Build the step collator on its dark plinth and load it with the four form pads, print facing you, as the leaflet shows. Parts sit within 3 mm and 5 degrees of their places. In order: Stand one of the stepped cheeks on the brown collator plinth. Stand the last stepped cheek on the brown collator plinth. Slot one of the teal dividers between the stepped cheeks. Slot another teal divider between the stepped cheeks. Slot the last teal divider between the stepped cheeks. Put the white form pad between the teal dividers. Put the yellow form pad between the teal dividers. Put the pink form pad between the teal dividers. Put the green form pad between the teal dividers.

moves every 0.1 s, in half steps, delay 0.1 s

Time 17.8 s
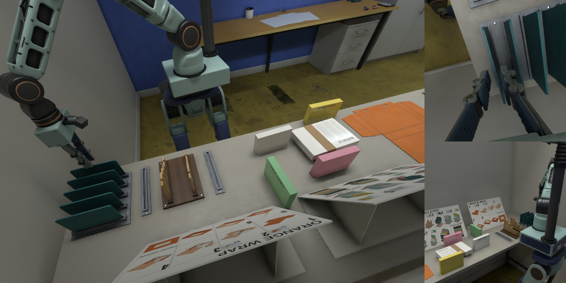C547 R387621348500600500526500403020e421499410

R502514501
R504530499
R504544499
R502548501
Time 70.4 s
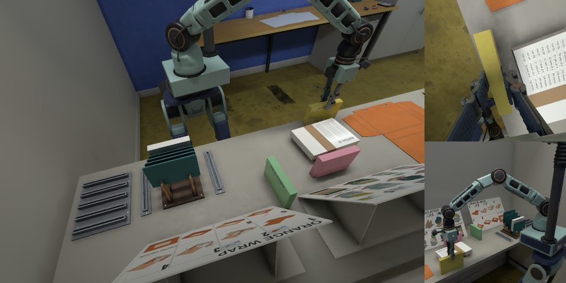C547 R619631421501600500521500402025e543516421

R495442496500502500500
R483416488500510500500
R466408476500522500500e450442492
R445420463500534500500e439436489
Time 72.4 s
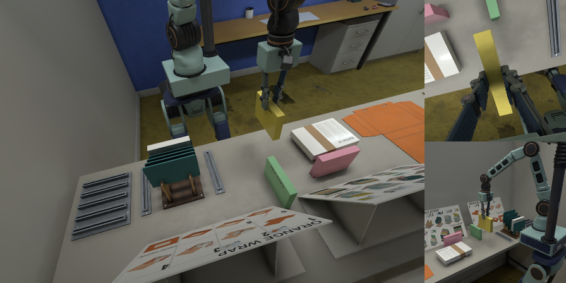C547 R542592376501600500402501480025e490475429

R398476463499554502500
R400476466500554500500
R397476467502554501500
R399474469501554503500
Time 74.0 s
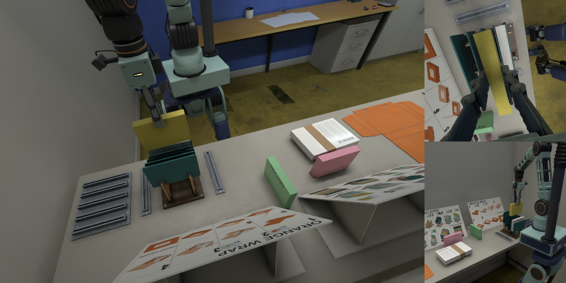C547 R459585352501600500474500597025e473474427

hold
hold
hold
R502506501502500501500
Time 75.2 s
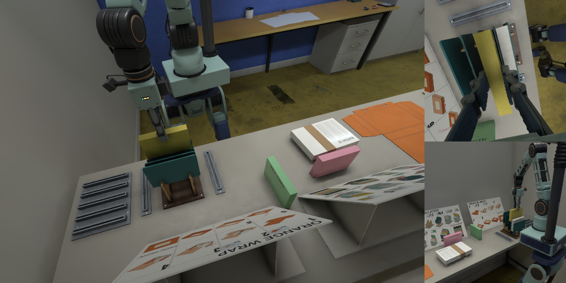C547 R459598351500600501475499597025e474477419

R501562503
R501550503
R499532502
R499512502
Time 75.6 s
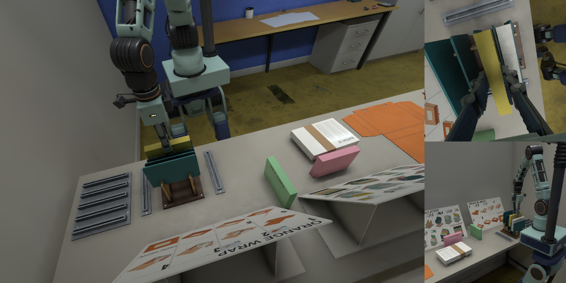C547 R460610352500600501475499597025e475480412

hold
R500500500
hold
R500502500502500501511
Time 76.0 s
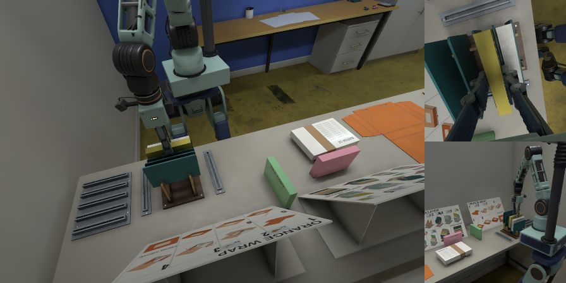C547 R459611352500600501475499597025e475480412

hold
hold
hold
hold
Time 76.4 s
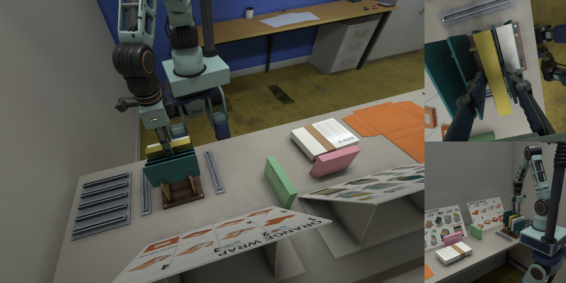C547 R459611352500600502475498597036e475480412

hold
R502474501
R511450499
R540444500
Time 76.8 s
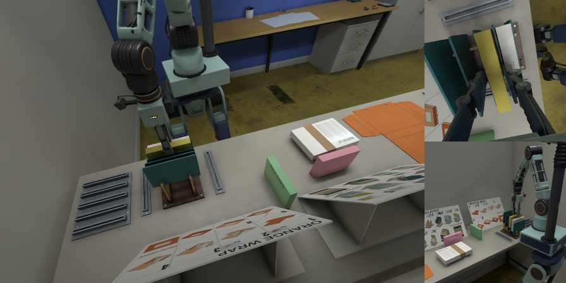C547 R460605352500600501475499597036e475478415

R571460500500500500503
R594484497500500500503
R603504500
R605516500
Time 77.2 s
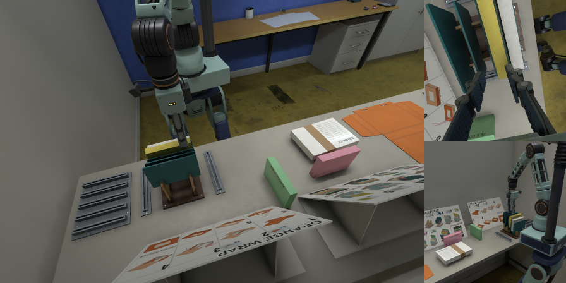C547 R479601352499600501475499597039e480477419

R606518498499498497500
R603518500
R603516500
R603516500
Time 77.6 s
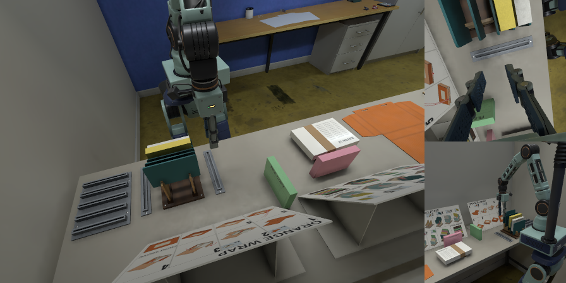C547 R501605351500600501474499597039e488479417

R605518500500500500503
R603518500
R603518500
R603516500499500497500
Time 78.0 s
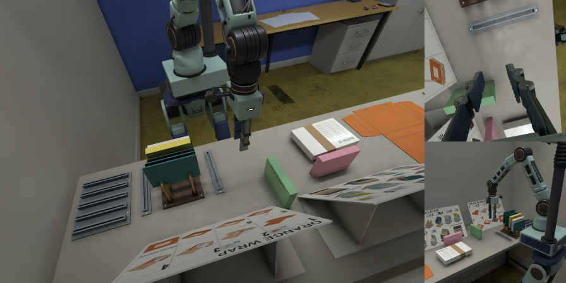C547 R524609351499600501474499597042e498484413

R605516500
R603516500
R605518500
R605518500499498497500
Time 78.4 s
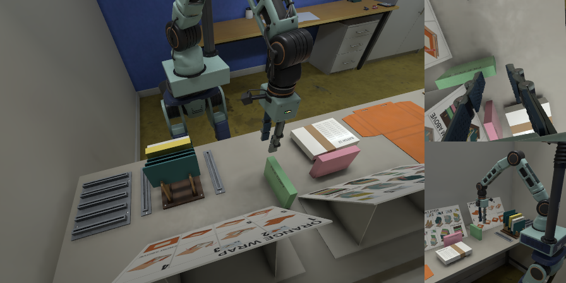C547 R547612351500600501474499597042e510490410

R603518500499498497503
R603518500
R603518500
R603516500
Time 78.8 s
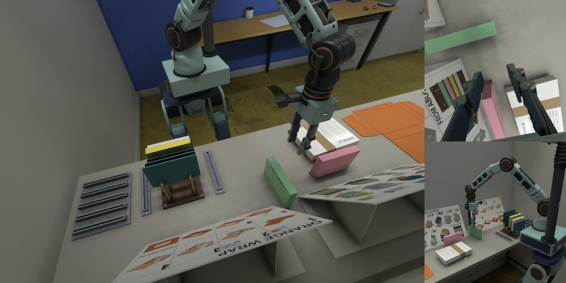C547 R569616351500600501473499596045e522500408

R603516500
R603518500
R601518499
R589516499
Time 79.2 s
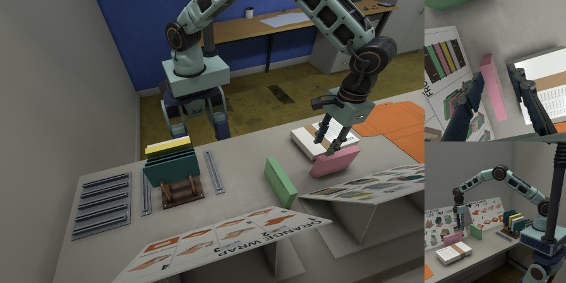C547 R592620351500600501473499596045e534514406

R573512501
R544508500
hold
hold
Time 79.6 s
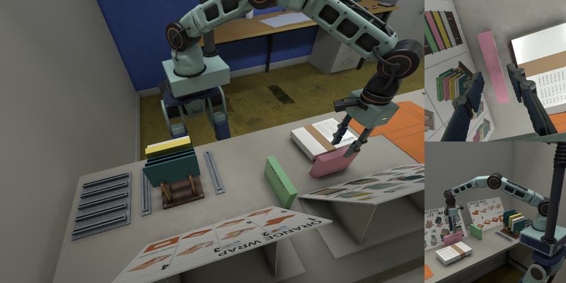C547 R602622351500600501473499596045e539524405

hold
R500514500
R503530499500500500492
R500542500
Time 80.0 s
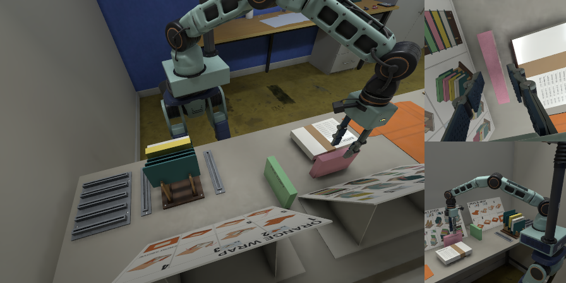C547 R602625351500600501473500596044e539525405

R500544500
R500530500
R500510500
R500500500
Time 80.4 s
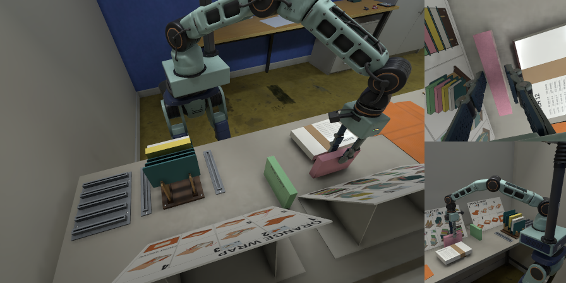C547 R602631351500600501473499596037e540528404

R500500500498500499481
hold
hold
hold
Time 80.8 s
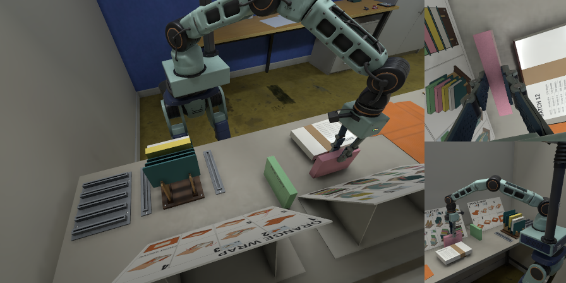C547 R602631351500600500473500596025e540527404

hold
R500498500500500500492
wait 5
R500496500
hold
hold
hold
R496472501
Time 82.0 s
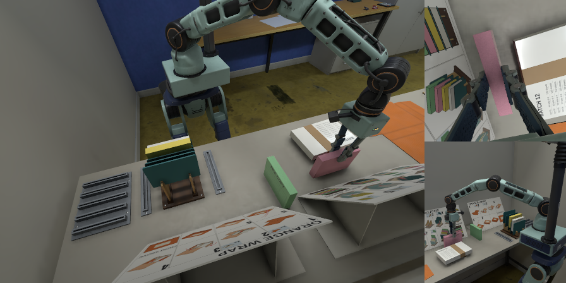C547 R602631351500600500473500596025e540527404

R489444501
R471422499
R451416497
R430420494
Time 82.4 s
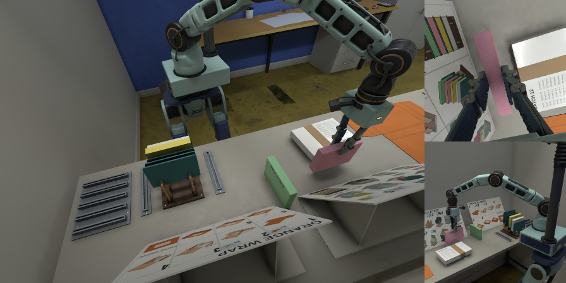C547 R596616351501600499473501596025e535515407

R419432497501500503500e445426507
R411442496
R405448495
R403456496
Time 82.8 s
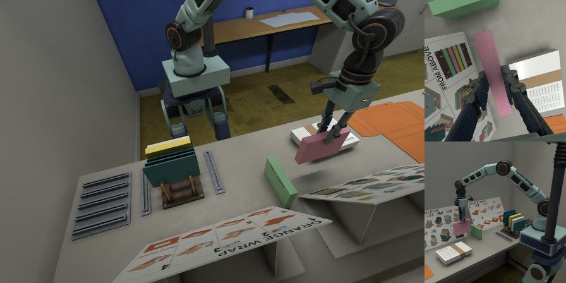C547 R580605350500600500473500596025e525503409

R401458495
R399460495
R401462493
R401464495
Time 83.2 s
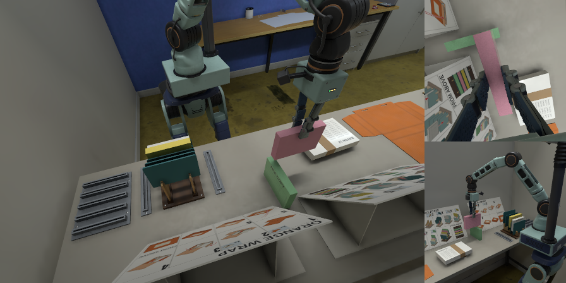C547 R556595349500600500473500596025e509488414

R399462495
R401462495
R401464493
R399464495
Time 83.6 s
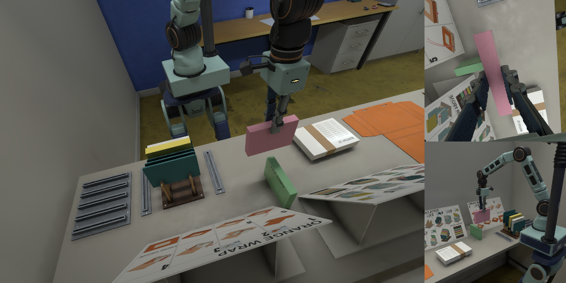C547 R534588348500600500473500596025e497481419

R401464495
R401462495
R401462495
R401462495
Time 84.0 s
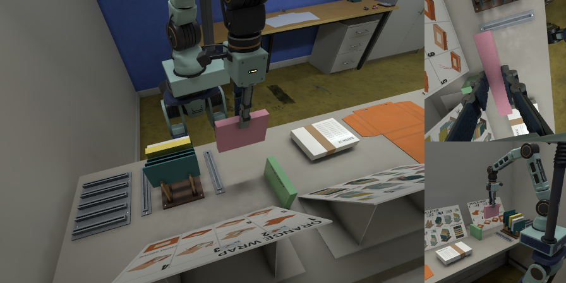C547 R512580347500600500473500596025e487476424

R401464495502502501500
R401464495
R399464493
R399464495499500502500
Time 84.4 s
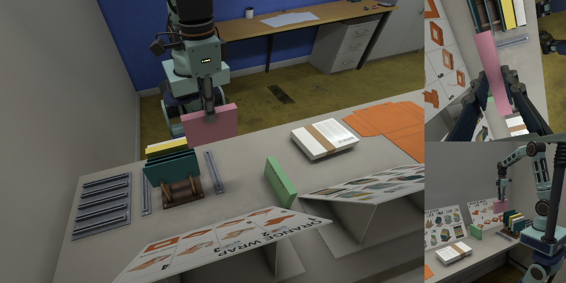C547 R491572346501600501474500597025e480474428

R401468495
R404482497
R411500495
R424528494
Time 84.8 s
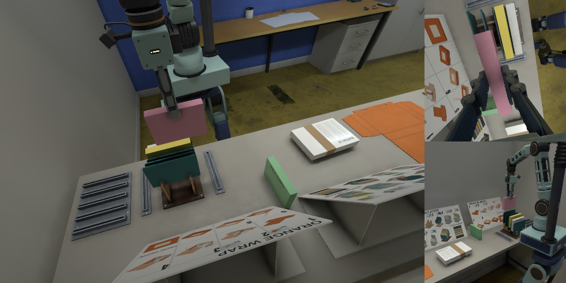C547 R470569345500600500474500596025e476474428

R442550496
R466560500
R485554500
R498530499
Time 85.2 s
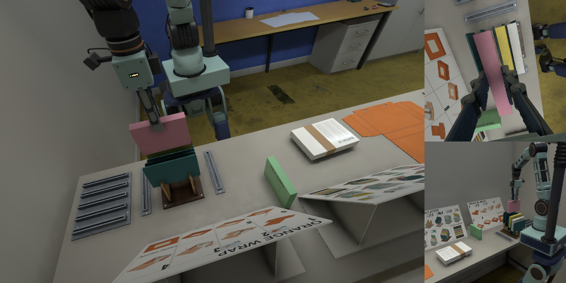C547 R461581344500600500474500597025e476475423

R500508500
hold
hold
R500506500501502498500
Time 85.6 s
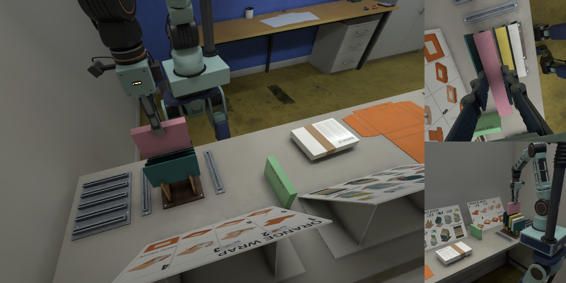C547 R461582344500600500474500597025e476475422

R500514500
R500520500
R500520500
R501520498
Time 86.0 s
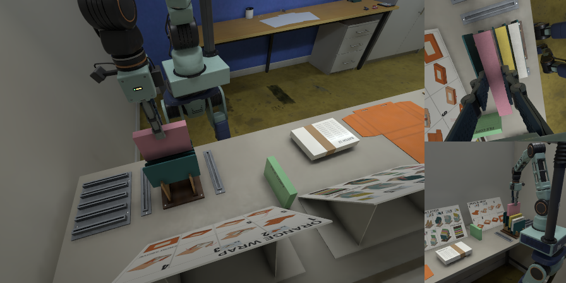C547 R461586344501600501475499597025e476476420

R501524496
R501534498
R500544500
R499556502498500499500
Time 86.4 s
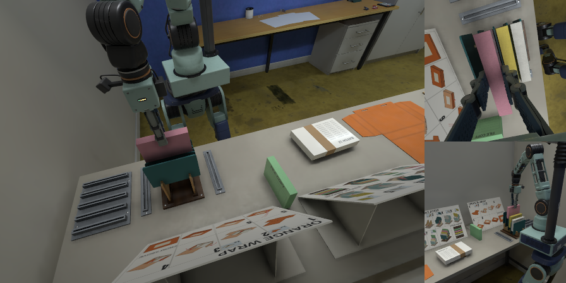C547 R461594343501600501475500597025e477478416

R499562502
R499550502
R501532503
R500512500
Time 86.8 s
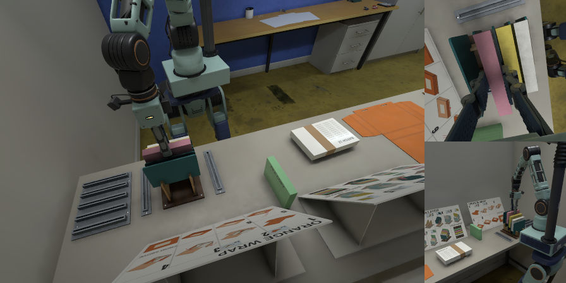C547 R461605344501600500475500597025e477481411

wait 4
R500500500
hold
hold
R500502500500500500511
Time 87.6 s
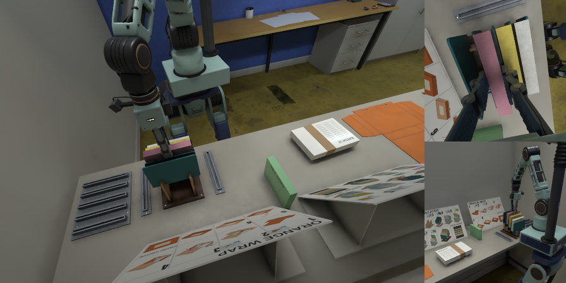C547 R461605344501600500475500597025e477481410

hold
hold
hold
hold
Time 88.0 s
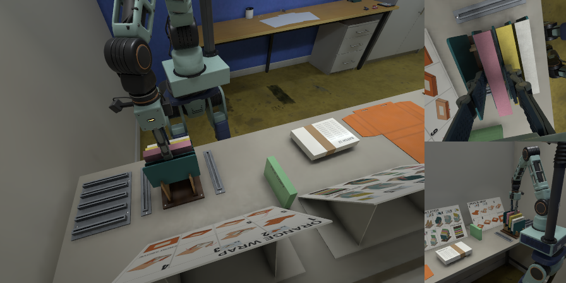C547 R461606344501600500475500597036e478481410

hold
R500476500
R507450498500496500500
R530438497500484500500
R559446494500470500503
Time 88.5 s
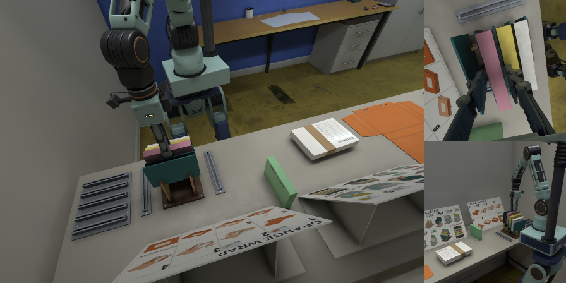C547 R462599344501600500472501596036e478478415

R583478489500458500500
R594512488502452501503
R597532487502450501500
R599536488500450500500
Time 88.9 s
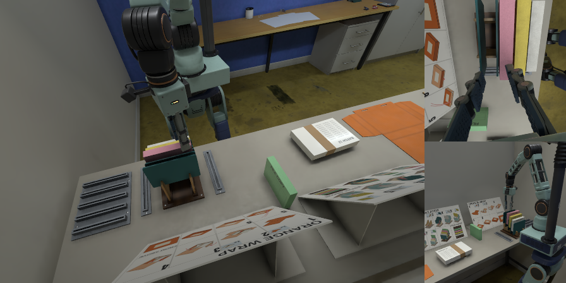C547 R480596341500600501443500582040e482479414

R598536490498450499500
R598536490499450497500
R597536487499450497500
R597536487498450499503
